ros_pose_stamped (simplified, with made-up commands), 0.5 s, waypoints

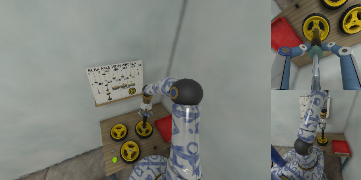R 511 71 923, -1 0 -100, 62 79 -1, 27, tips 0 -22 145, 19 11 145, -18 11 145. Base. Camera 26 151 1573, 78 0 -63, 0 -100 0
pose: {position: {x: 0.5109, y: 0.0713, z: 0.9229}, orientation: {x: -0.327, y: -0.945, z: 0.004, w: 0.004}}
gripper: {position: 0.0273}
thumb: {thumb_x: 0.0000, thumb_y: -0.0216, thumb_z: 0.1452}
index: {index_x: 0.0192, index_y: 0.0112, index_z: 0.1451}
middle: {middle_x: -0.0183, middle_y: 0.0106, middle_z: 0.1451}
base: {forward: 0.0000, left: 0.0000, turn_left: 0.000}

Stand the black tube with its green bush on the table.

pose: {position: {x: 0.5111, y: 0.0715, z: 0.9653}, orientation: {x: -0.326, y: -0.945, z: 0.004, w: 0.002}}
gripper: {position: 0.0128}
thumb: {thumb_x: 0.0000, thumb_y: -0.0089, thumb_z: 0.1392}
index: {index_x: 0.0023, index_y: 0.0008, index_z: 0.1360}
middle: {middle_x: -0.0016, middle_y: 0.0007, middle_z: 0.1363}
base: {forward: 0.0003, left: -0.0002, turn_left: 0.000}
